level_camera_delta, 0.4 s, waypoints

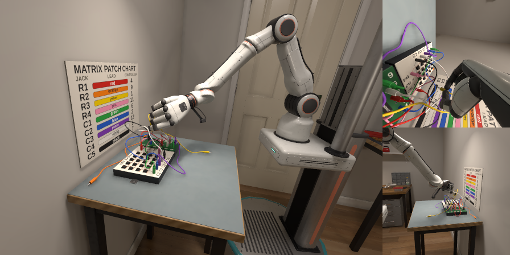R -154 264 692, -87 49 7, -10 -4 -99, 0, tips 25 52 154, 26 76 156, 9 64 89, -15 62 79, -31 59 72. Base. Camera 413, 3 34 94, 100 -9 0

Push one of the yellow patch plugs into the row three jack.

R502536499504500501500t504524487i505478485m500500500r500500500l501500500 B500500500
